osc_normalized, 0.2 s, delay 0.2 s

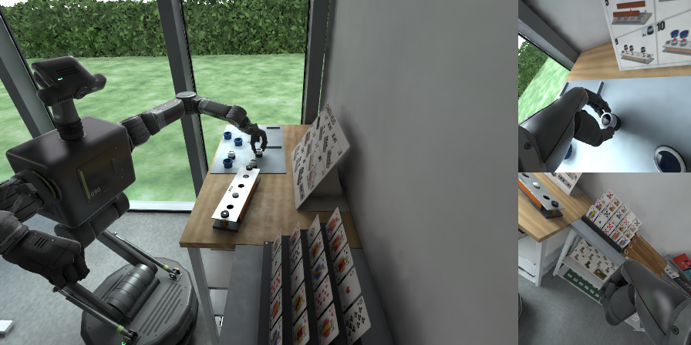R 343 -306 167, 0 0 -100, 94 33 0, 0, tips 21 44 80, 17 48 125, 6 43 74, -10 40 66, -22 39 59. L 449 547 45, 0 0 -100, -49 -87 0, 25, tips 15 -27 124, 24 -67 126, 6 -66 125, -10 -40 61, -21 -40 55. Base. Camera 837 -506 654, -29 78 -55, 94 33 -3

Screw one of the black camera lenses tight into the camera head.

[0.000, 0.000, 0.000, 0.000, 0.000, 0.000, 1.00, 0.000, 0.000, 0.000, 0.000, 0.000, 0.000, 0.000, 0.000, 0.000, 0.000, 0.000, 0.000, 0.000, 0.000, 0.000, -0.001, -0.002, 0.149, 0.000, 0.000, 0.000, 0.79, 0.000, -0.006, -0.003, -0.005, 0.006, -0.005, 0.000, 0.000, 0.000, 0.000, -0.003, -0.010, -0.002, 0.003, -0.008, 0.000, 0.000, 0.000]
